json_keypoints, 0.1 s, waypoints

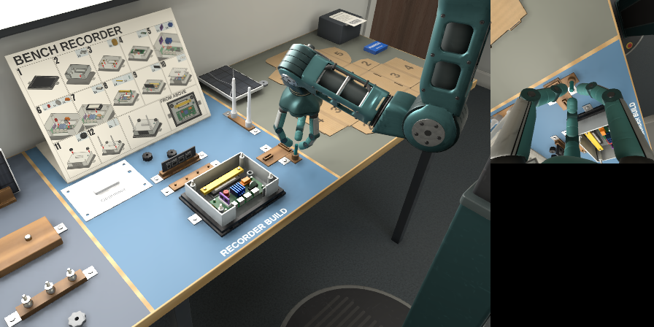R 340 2 862, 0 0 -100, -50 87 0, 18, tips 0 -18 152, 15 9 153, -15 9 153. Base. Camera -182 643 1486, 56 -51 -65, -67 -74 1
{"arm": {"points": [340.1, 2.2, 982.0, 349.9, -14.3, 862.0, 330.7, 18.9, 862.0], "thumb": [0.0, -17.7, 152.5], "index": [15.1, 8.7, 152.6], "middle": [-15.1, 8.7, 152.8]}, "base": [0.0, 0.0, 0.000]}

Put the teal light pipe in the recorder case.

{"arm": {"points": [339.4, 1.9, 977.0, 349.6, -15.0, 857.0, 329.9, 18.9, 857.0], "thumb": [0.0, -17.9, 152.5], "index": [15.8, 9.1, 152.6], "middle": [-14.8, 8.4, 152.3]}}
